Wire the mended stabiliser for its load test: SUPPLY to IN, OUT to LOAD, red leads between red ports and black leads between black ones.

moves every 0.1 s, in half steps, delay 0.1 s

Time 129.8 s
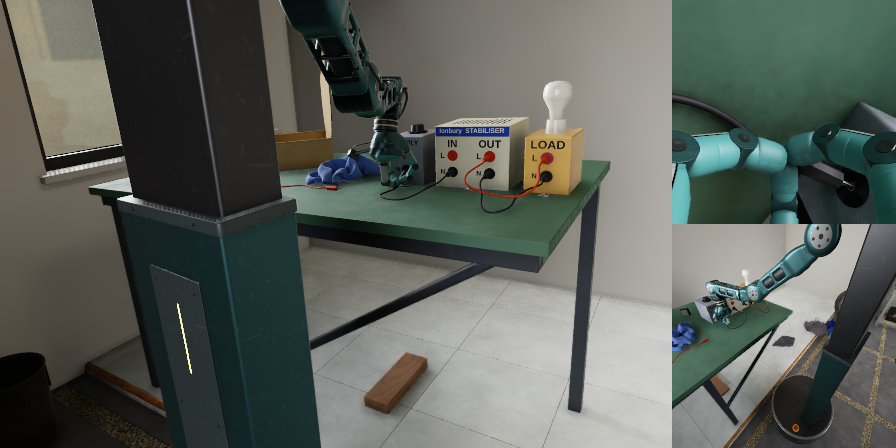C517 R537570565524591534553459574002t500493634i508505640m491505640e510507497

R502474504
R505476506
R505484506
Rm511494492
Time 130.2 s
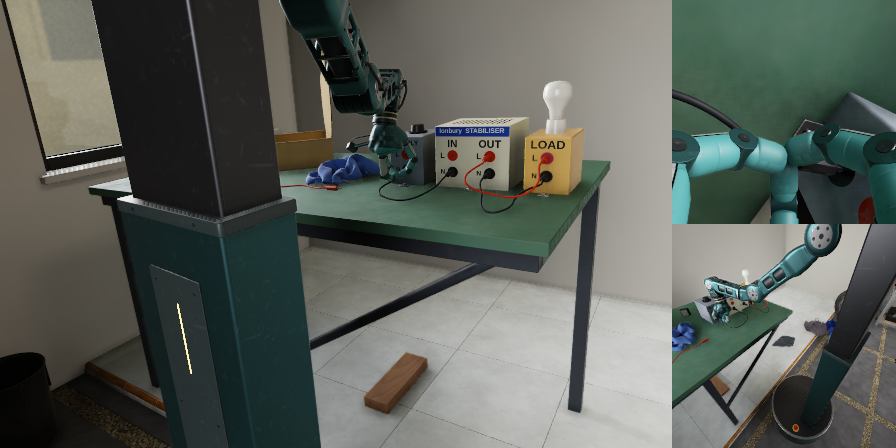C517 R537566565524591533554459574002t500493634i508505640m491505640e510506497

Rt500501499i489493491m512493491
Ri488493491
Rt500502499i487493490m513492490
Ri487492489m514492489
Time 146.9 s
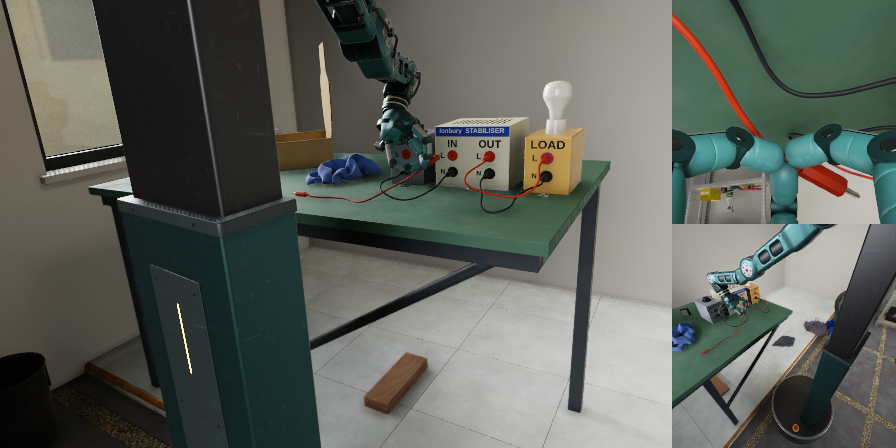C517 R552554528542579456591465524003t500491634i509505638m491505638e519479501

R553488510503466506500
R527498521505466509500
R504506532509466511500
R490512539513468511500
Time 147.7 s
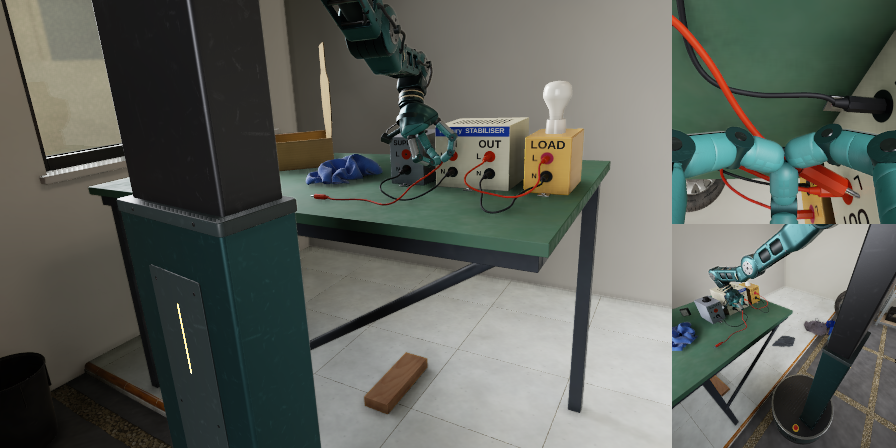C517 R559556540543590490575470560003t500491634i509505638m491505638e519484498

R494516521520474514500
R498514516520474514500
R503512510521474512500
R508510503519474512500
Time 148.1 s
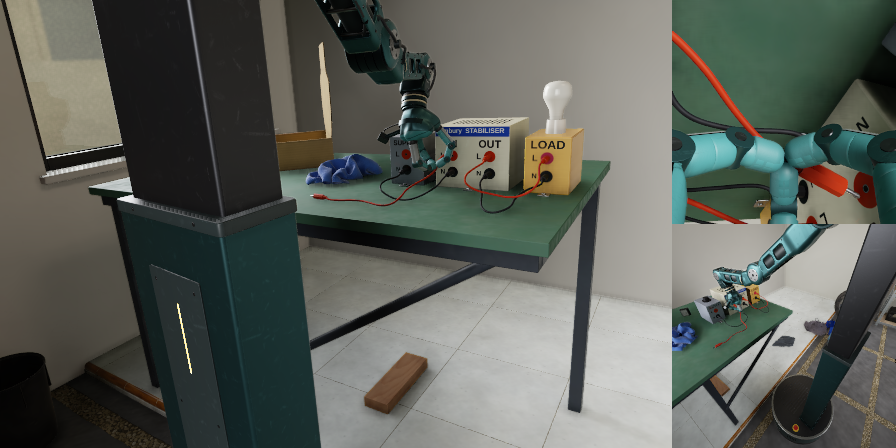C517 R558559544534593512564468570003t500491634i509505638m491505638e519491491

R512508501517478510500
R514508498515484508500
R510506499511488507500
R506504501506492503500
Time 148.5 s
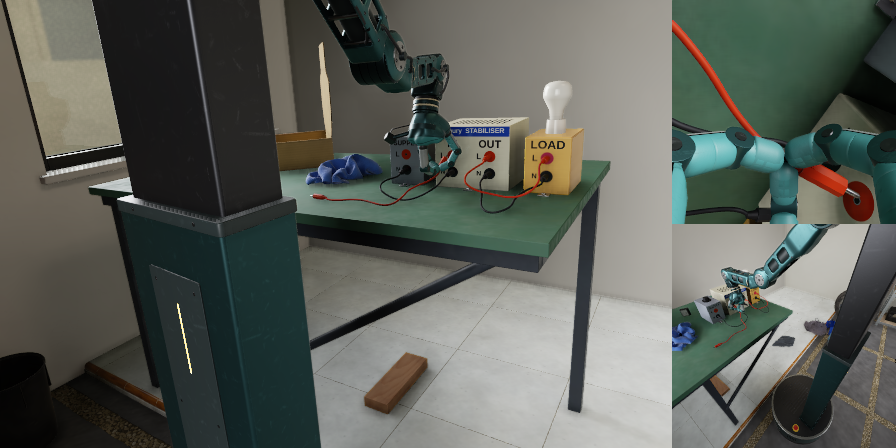C517 R560561545523593529555463575003t500491634i509505638m491505638e521494487

hold
R502500500
hold
hold
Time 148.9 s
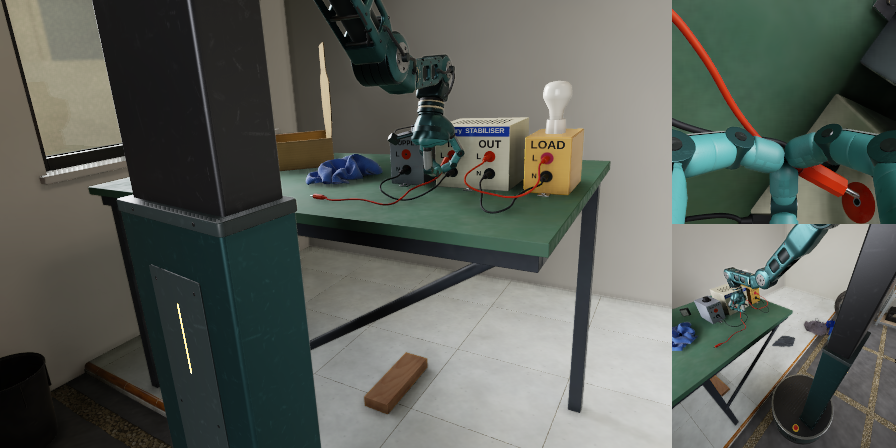C517 R561562545522593530554463575003t500491634i509505638m491505638e521494486

R508500499
R514502500500500502500
R514502502
R511502505
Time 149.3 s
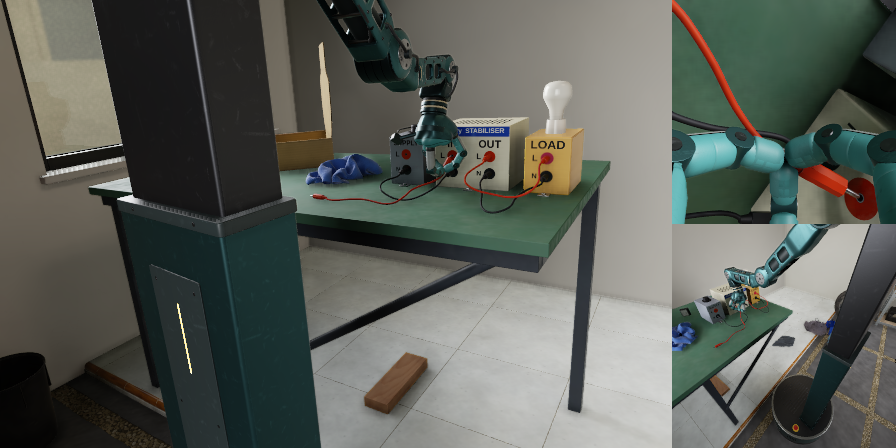C517 R563562545521593530555463575003t500491634i509505638m491505638e523492487

R506500503
R504496504
R500490502
R498484500
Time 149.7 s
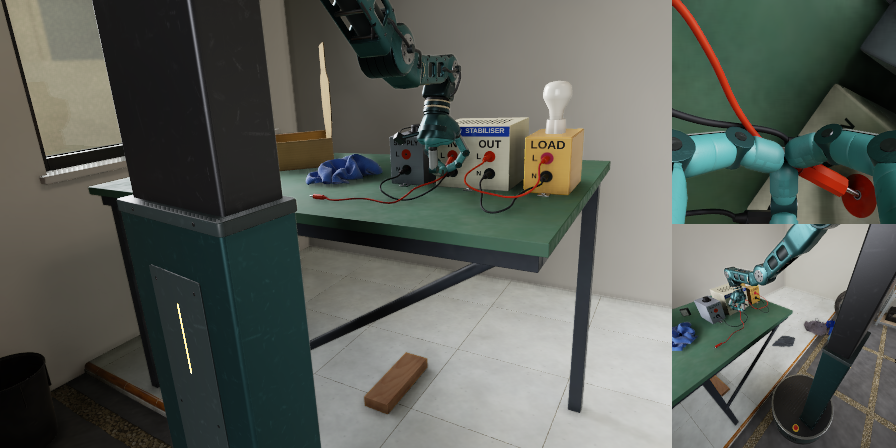C517 R564561546521593530555463575003t500491634i509505638m491505638e524491488

R498480500
R500478502
R500476504
R502478504
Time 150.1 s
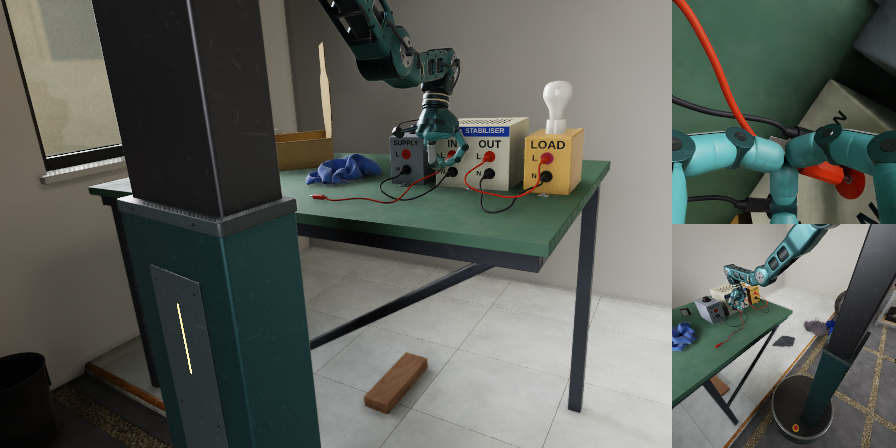C517 R563557545521593530555463575004t500491634i509505638m491505638e523492487

R503486506
hold
Rt500501500i492495494m508495494
hold
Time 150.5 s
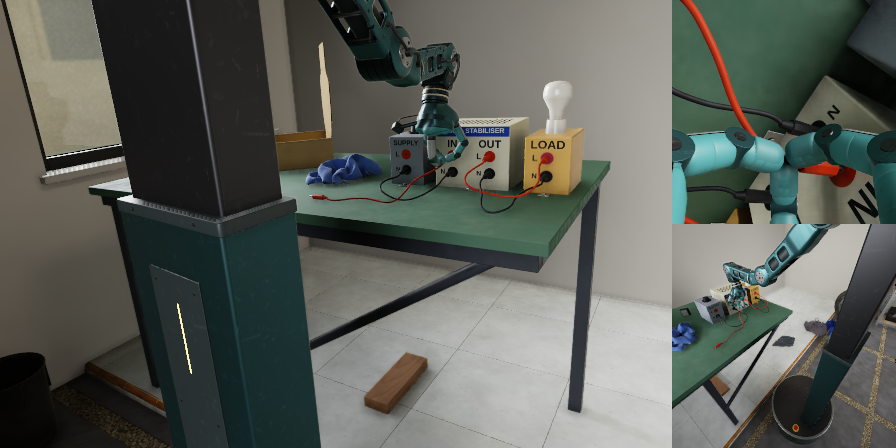C517 R563556545521593530555464575004t500491634i509505638m491505638e523492487

Rt500502500i491495493m509495493
Rt500502499i490494492m510494492
Rm511494492
Rt500503498i489493491m511493491
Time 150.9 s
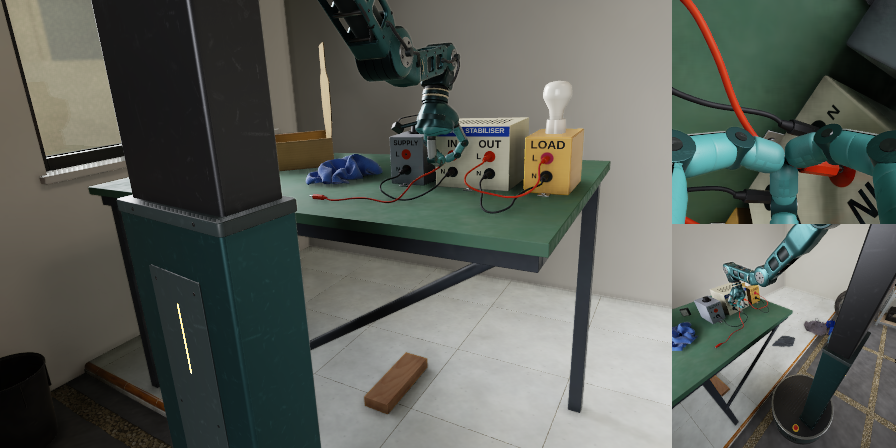C517 R563556545521593530555464575003t500491634i509505638m491505638e523492487

hold
R505498506t500504498i487493490m513493490
R507498511i487492489m513492489
R512496519t500504498i486492489m514492489
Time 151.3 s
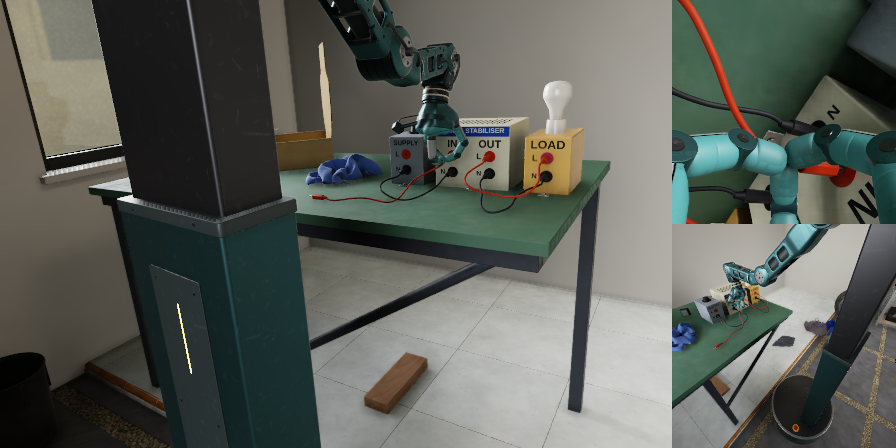C517 R564556546521593530555464575001t500493633i508505638m491505638e524491488

R517496524i485492488m515491488
R521496530t500504498i485491488
R524494536i484491487m516491487
R524496534504500498500t500504497i483490486m517490486
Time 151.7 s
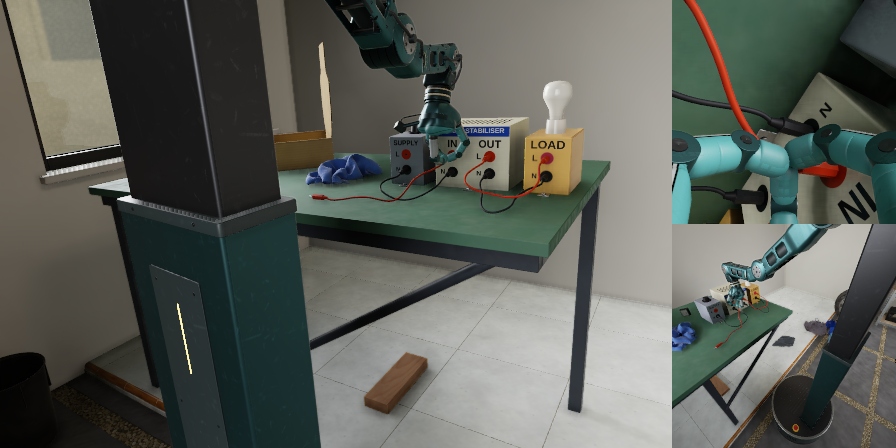C517 R565556548520594528555465576000t500495632i508505637m491505637e527485492

Rt500504497
Rt500505497i482490485m518490485
R514496521
R507494509t500505497i481489484m519489484
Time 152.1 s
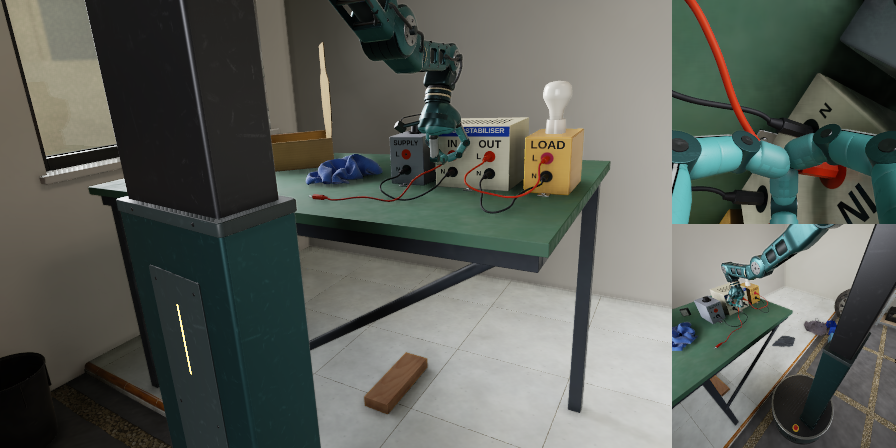C517 R565556548521593529555464575000t500495632i508505637m492505637e526486492

R502496502t500506496i481489483m520489483
R498496496i480488482m520488482
R497496494t500506496i479488481m521488481
R498496496t500506496i478487480m522487480
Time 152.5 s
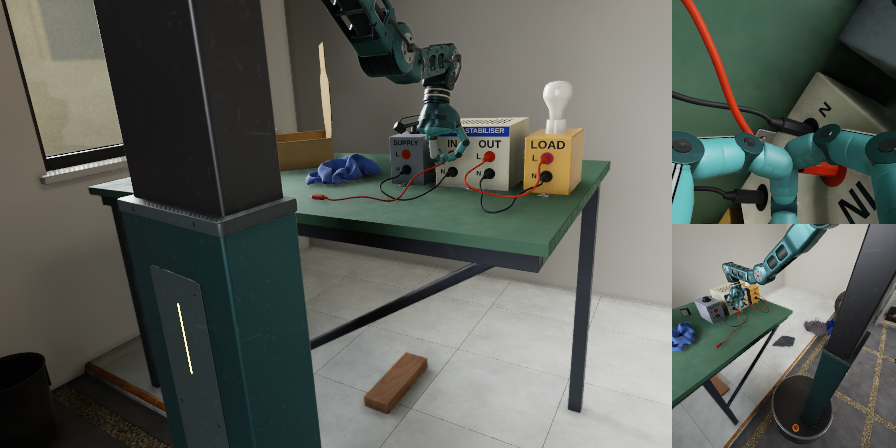C517 R564556547522593531555463575000t500497631i508505638m492505638e524491489

Rt500506496i477487479m523487479
Rt500507495i477487478m523487478
hold
Rt500500498i485491485m515491485
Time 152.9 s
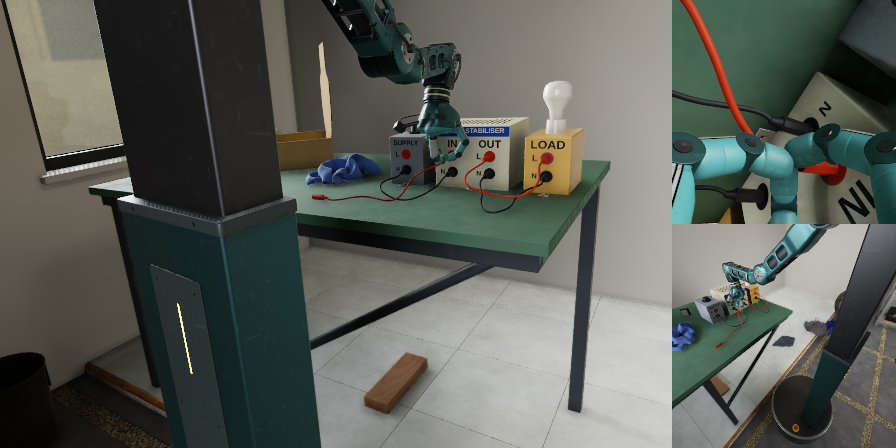C517 R564556547521593530555463575000t500497632i508505638m492505638e524490489

Rt500489503i499500494m500500494
Rt500483506i509505498m491505498
Rt500482506i511506498m489506498
Rt500484505i511506500m489506500
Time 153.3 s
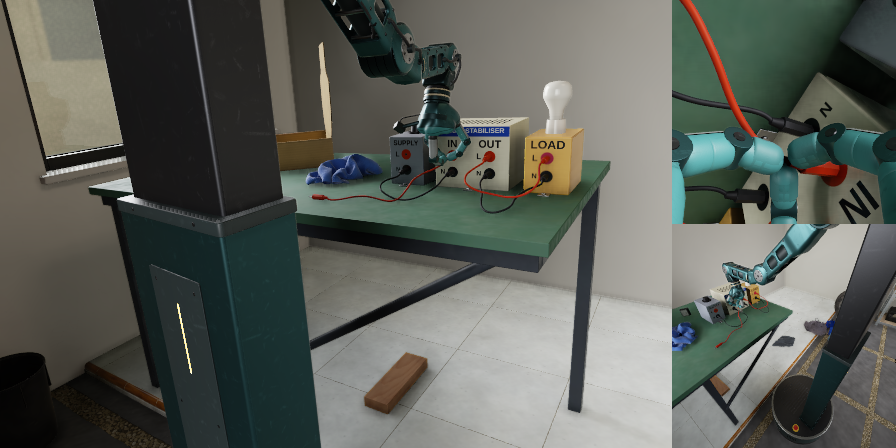C517 R564555547522593530555463575017t500483636i514508636m486508636e524491488

Rt500489502i505503500m495503500
Rm499501500
Ri499499500m501499500
Rt500499500
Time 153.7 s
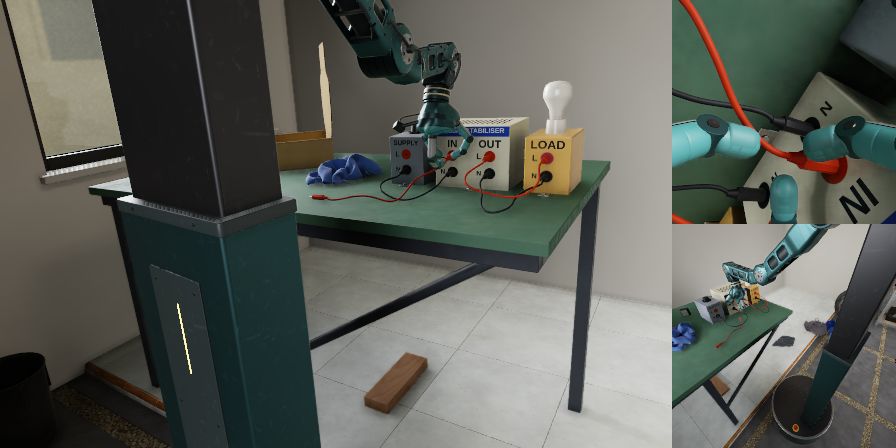C517 R564555547522593530555463575031t500473637i519511636m481511636e524491488

R500500500t500501500
R500498500t500502500
R500498500504500498500t500503500
R500496500508500495500t500503500
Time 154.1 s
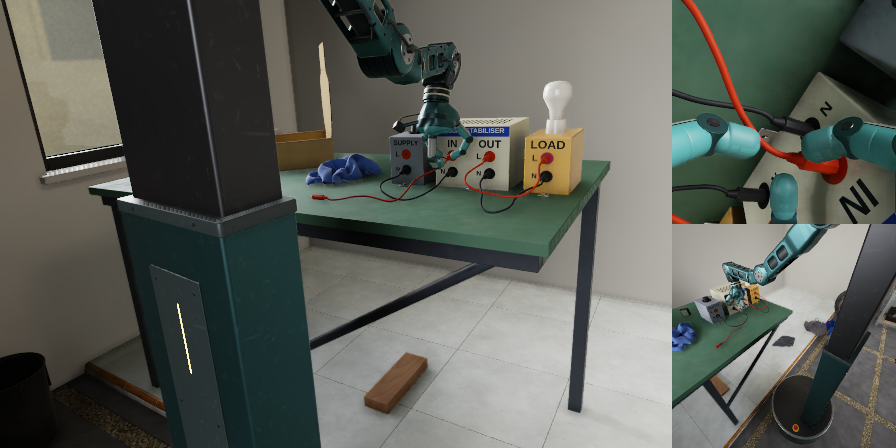C517 R564555547522592531555462574029t500475637i518511636m481511636e524492488

R500496498507500493500t500504500
R500496498509500493500
R498494498509500495500t500503500
R498490496511500493500
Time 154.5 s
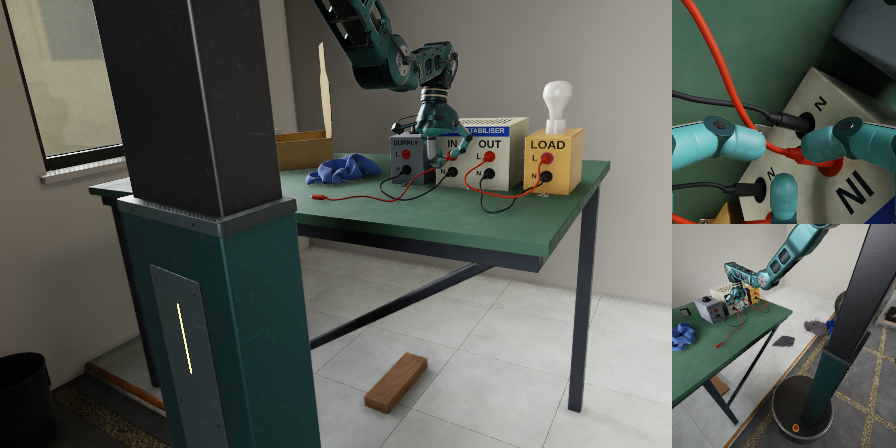C517 R564554547526589537553454572026t500478637i518511636m481511636e521497483

R495486494513500490500
R493480491515500490500
R493476491515500490500t500499499
R495482492513500490500
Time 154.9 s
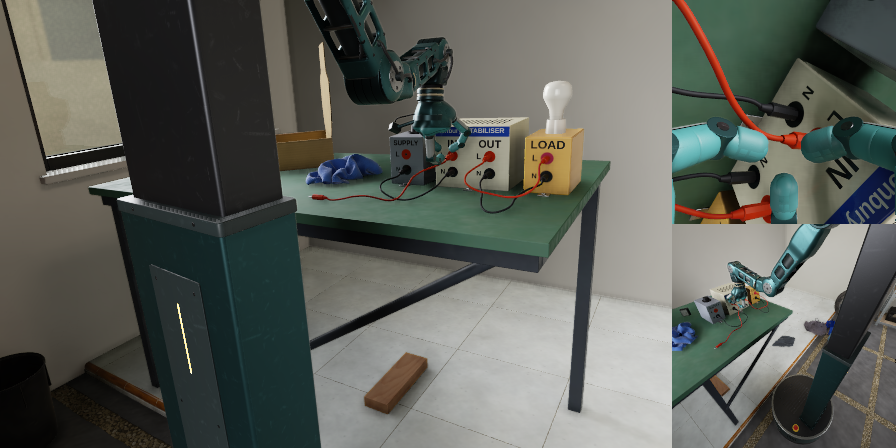C517 R563549545533582547549443566026t500479637i518511636m481511636e516503477

R498488496509500493500
R498496498
hold
R500500500
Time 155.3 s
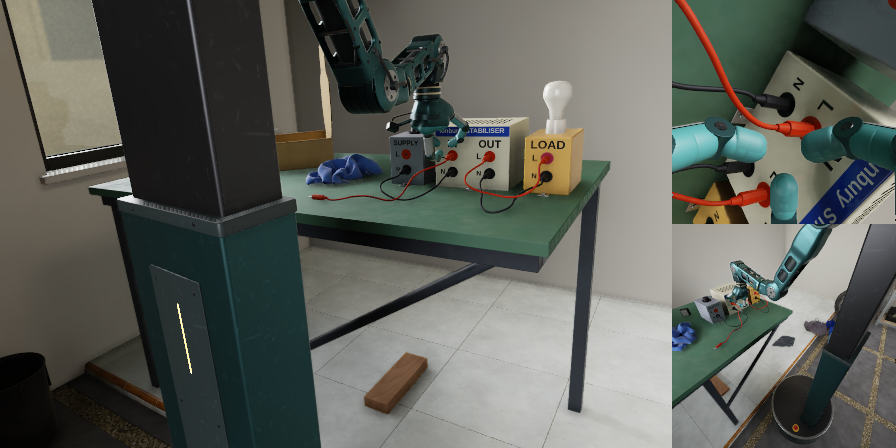C517 R562548545535579550547439564026t500479636i518511636m481511636e514506474

hold
R498498502500498500500
R492494515500494498500
R481490528499486494500
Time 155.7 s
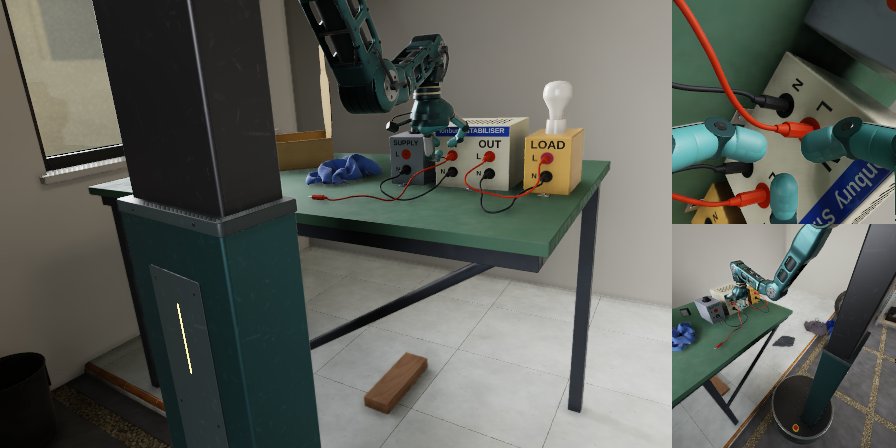C517 R561547547534579551544439565026t500478636i518511636m481511636e514505475

R464486542497476490500
R453486549495470489500
R447494546493466489500
R444502536491466489500
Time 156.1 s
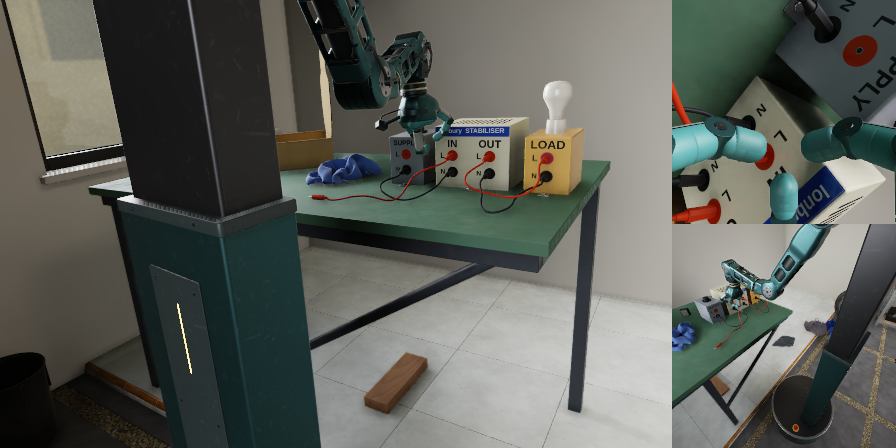C517 R552545556529579555526439575026t500478636i518511636m481511636e511503480

R443508529487466491500
R444512524485466494500
R446516520483468494500
R445518516483468494500
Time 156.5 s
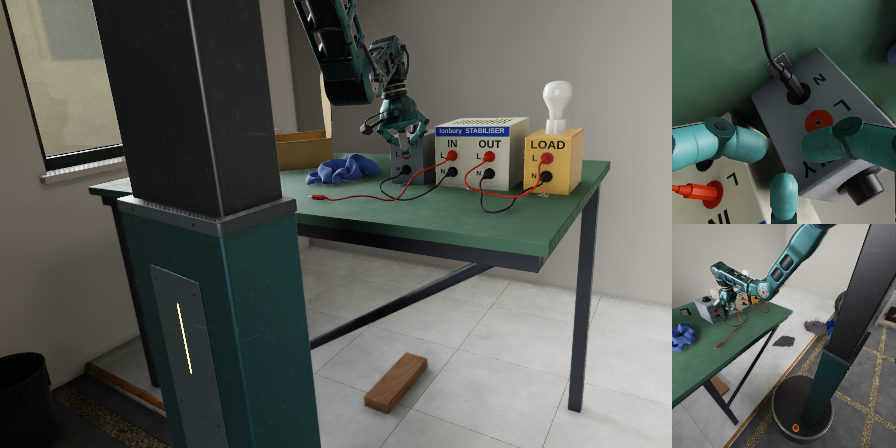C517 R540548561521583552502447584026t500478636i518511636m481511636e506501485

R443520512481468496500
R443520510481468496500
R445518508481468494500
R444516504479468494500
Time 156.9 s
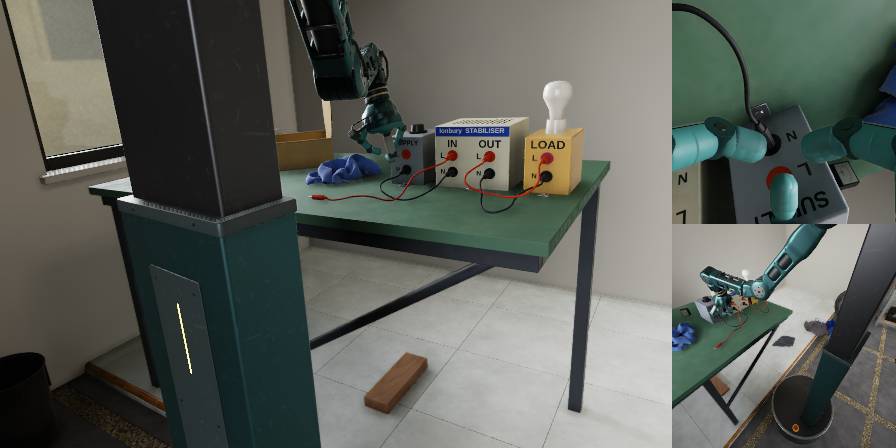C517 R527552564512589544478459589026t500478636i518511636m481511636e501499490

R444516502479468496500
R444516500481470496500
R444516500481470494500
R444514500479468494500
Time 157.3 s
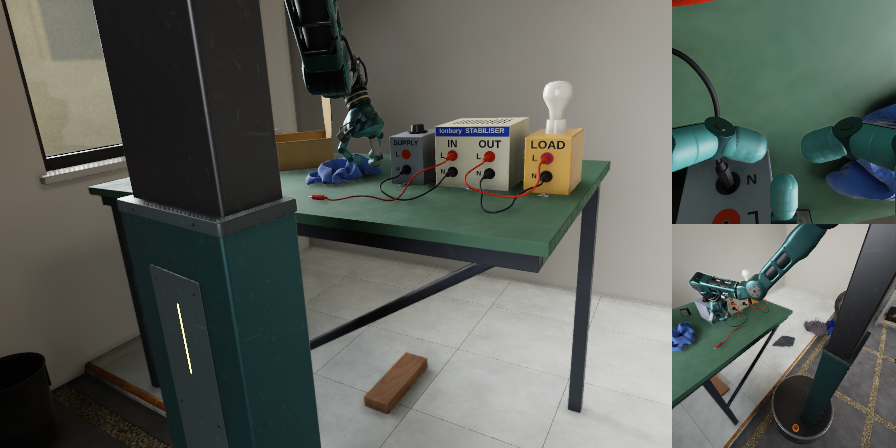C517 R514556564507594532456474586026t500478636i518511636m481511636e495495495

R443514498479468496500
R445514496481468496500
R445514494481468496500
R443512494481468496500
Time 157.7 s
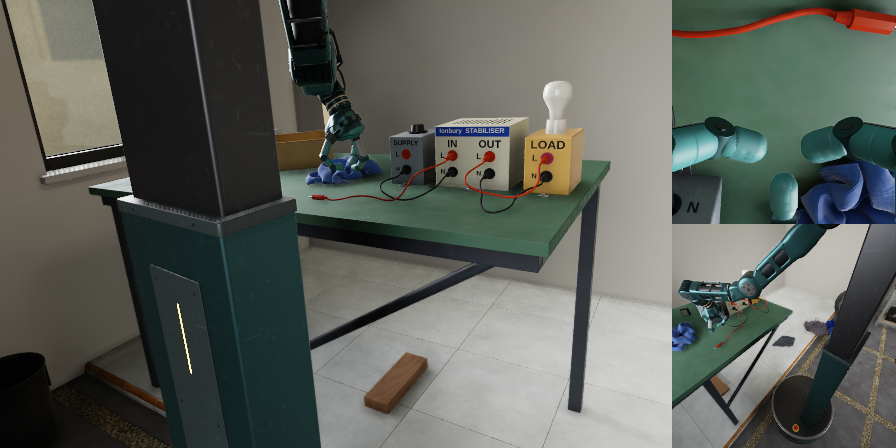C517 R502559562504598519435488575026t500478636i518511636m481511636e488491500

R443510494481468494500
R447510494483470496500
R455508493486474498500
R463506492490480497500
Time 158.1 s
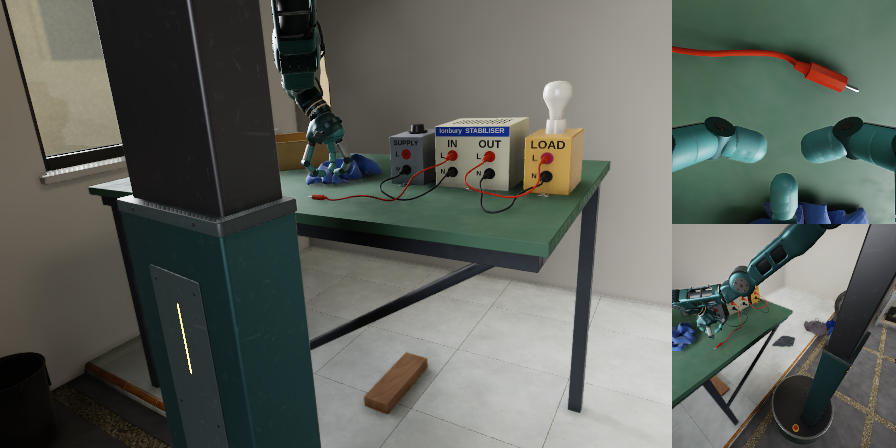C517 R490562560504600506419500558026t500478636i518511636m481511636e481484505

R475504495494486497500
R485502496494490499500
R492500499
hold
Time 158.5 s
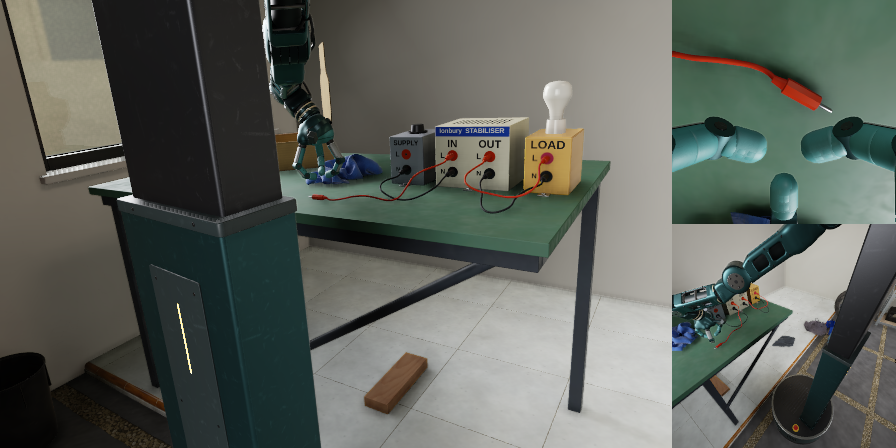C517 R487562560505600503415503553026t500478636i518511636m481511636e477480507

hold
R502502498
R505512487
R507522473
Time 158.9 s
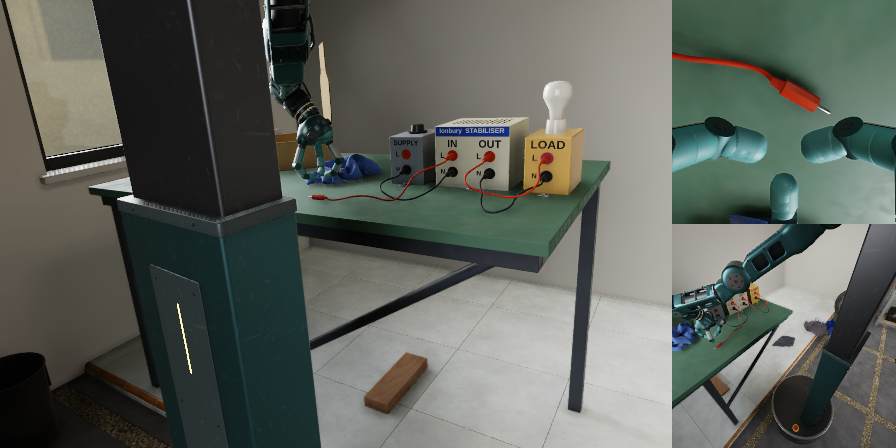C517 R487564558505600503415503553026t500478636i518511636m481511636e478483505

R512532460502500500500
R513540458
R509542471
R503536490
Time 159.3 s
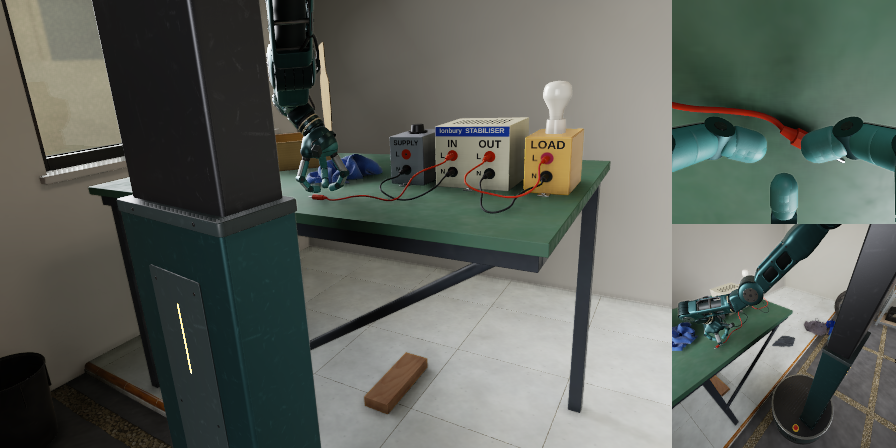C517 R489571551505600504415502553026t500478636i518511636m481511636e480494496

R500526498
R498518500
hold
Rt500500501
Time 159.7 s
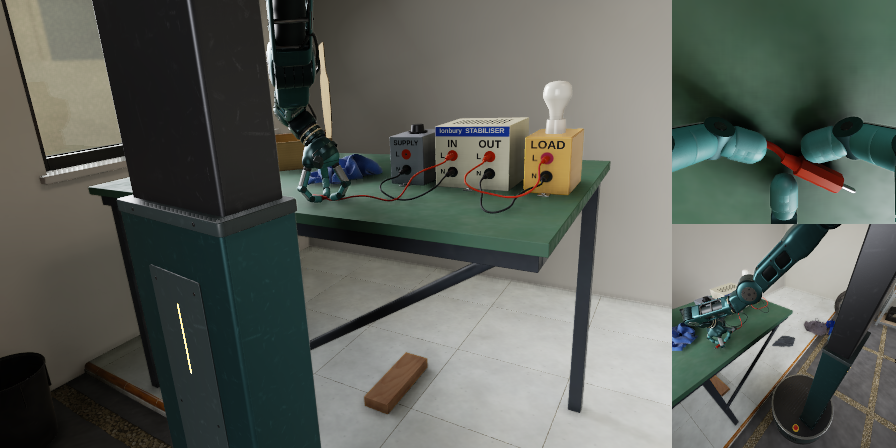C517 R489575551505600503415503553026t500478635i518511636m481511636e479492498

hold
hold
hold
Rt500500502
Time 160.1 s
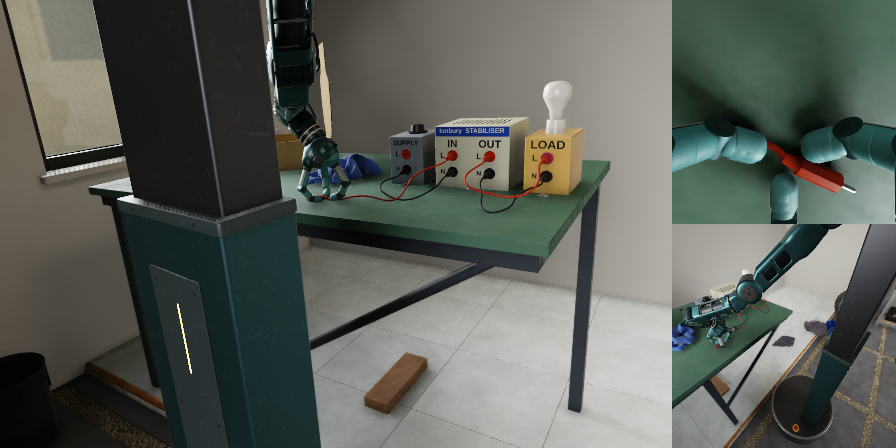C517 R489575551505600504415503553026t500478636i518511636m481511636e479492498

Rt500504501i496498500m504498500
hold
Rt500499500i496498500
Ri496498500m504498500
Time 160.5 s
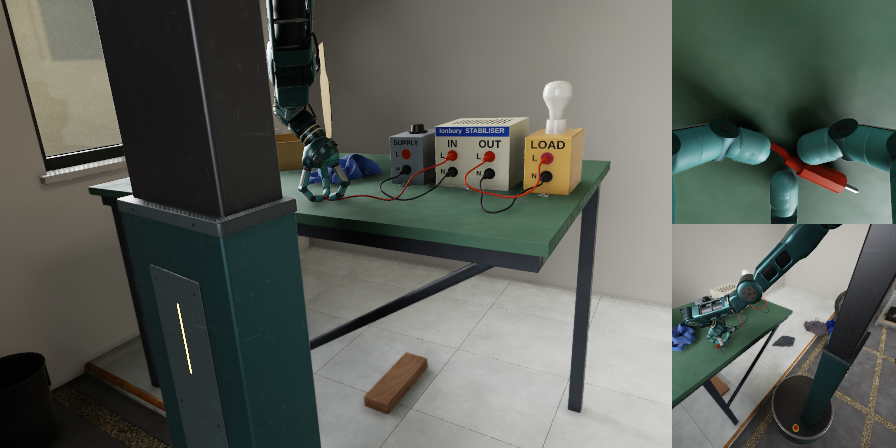C517 R489575551505600504415503553019t500481636i515509636m485509636e479492498

Ri496498500m504498500
R500502500i496498500m504498500
Ri496498500m504498500
Ri496498500m504498500
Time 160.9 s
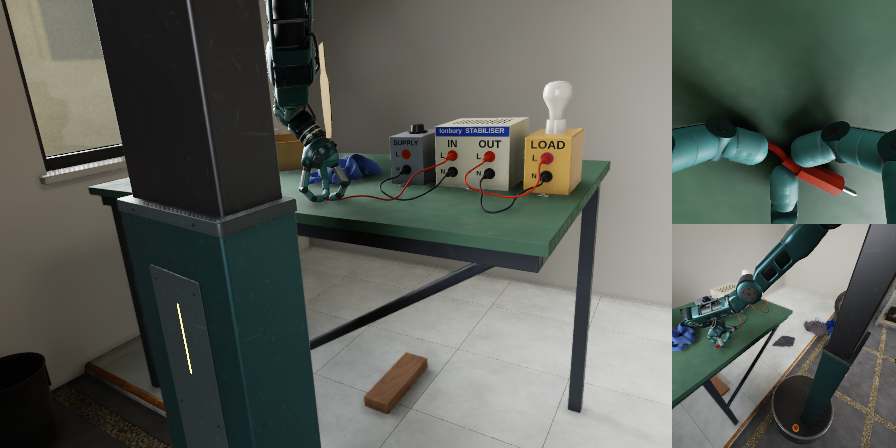C517 R489575551505600504415502553015t500479635i512507637m488507637e479492498

Ri495497500m505497500
Ri495497500m501500500
Rt500502500i496498497m504498497
Rt500508497i489494491m511494491
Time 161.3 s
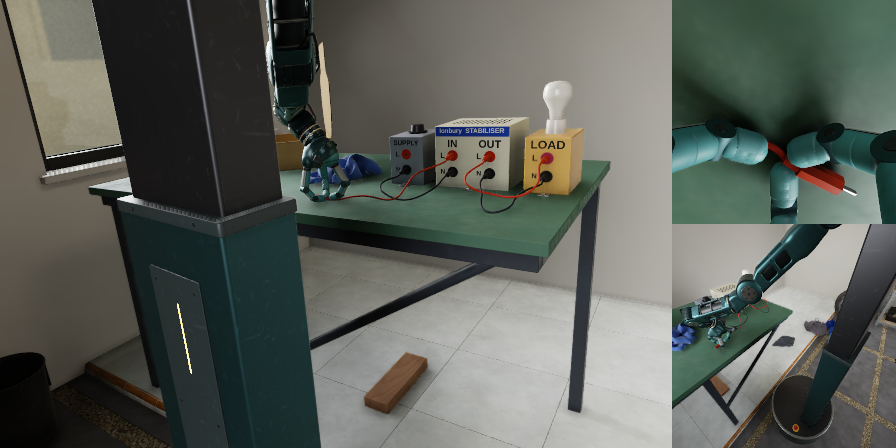C517 R489575551505600504415502553013t500480635i510506638m489506638e479492498

Rt500514493i483490484m519489484
Rt500517490i479488479m522487479
Ri479488480m522487480
Rt500507497i478487480m522487480
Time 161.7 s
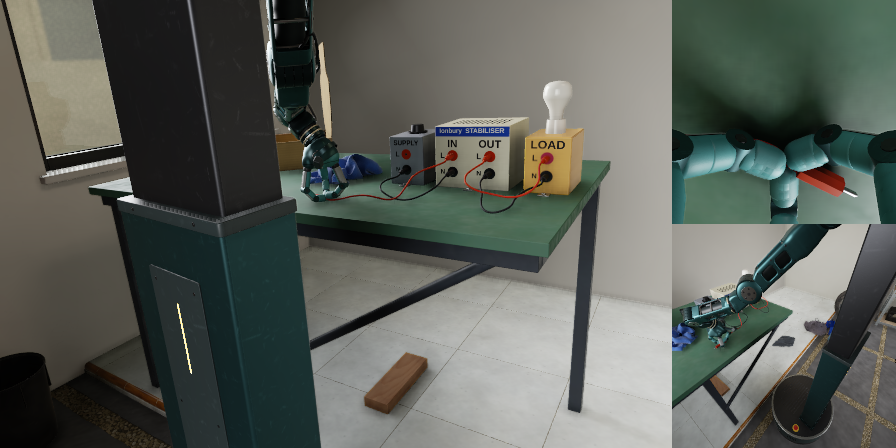C517 R489575551505600503415502553001t500493629i508505635m491505635e479492498

hold
Rt500506497m523487480
Rt500507496i477487479
R500502500m524486479
Ri476486478m524486478
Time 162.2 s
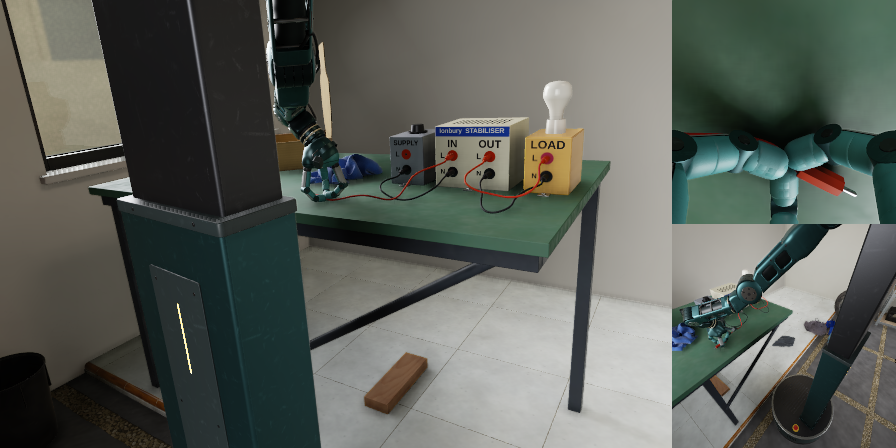C517 R489575551505600504415502553001t500493631i508505636m491505636e479492498

Rt500507495
Rt500508495
R500498500
R500488500t500508494
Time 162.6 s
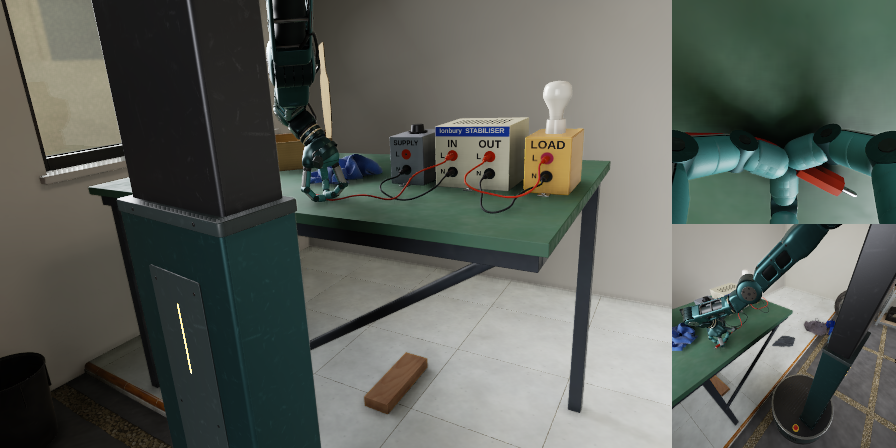C517 R489574551505600504415502553000t500494632i508505637m492505637e479492498

R500476500i475486476m525486476
R500466500t500509493
R500466500
R500474500
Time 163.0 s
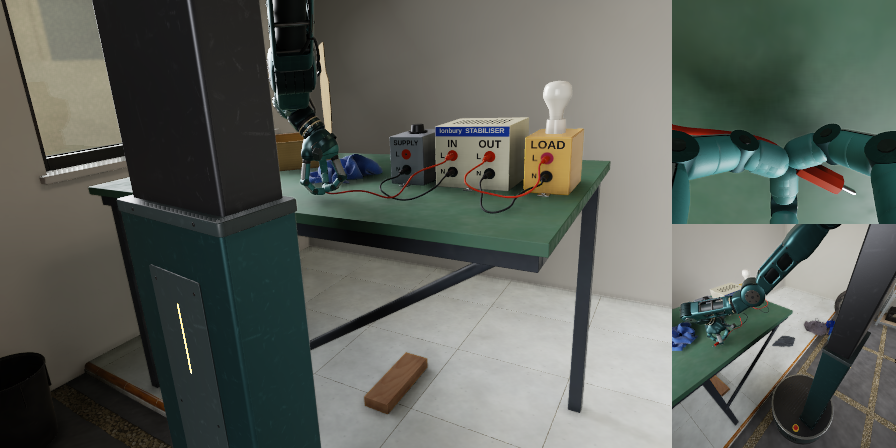C517 R489569551505600504415502553000t500494632i508505638m492505638e480495495

R500486500
hold
hold
R506496503502506502500
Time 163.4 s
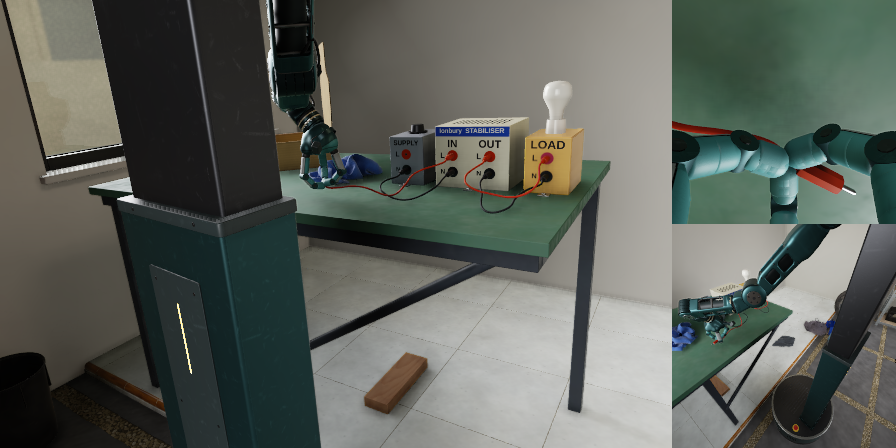C517 R489567551505600503415502553000t500494632i508505638m492505638e480496494

R515490506504514502500
R525488511506522501500
R532486519508530503500
R536486520510534503500
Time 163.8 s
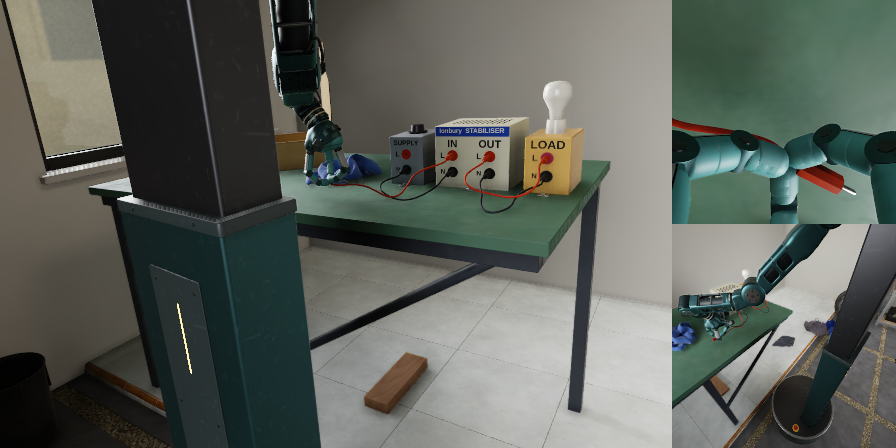C517 R494564553504600507425498566000t500494632i508505638m492505638e483494496

R536488520510534503500
R536490518510534503500
R536490518510534503500
R536492516510534503500
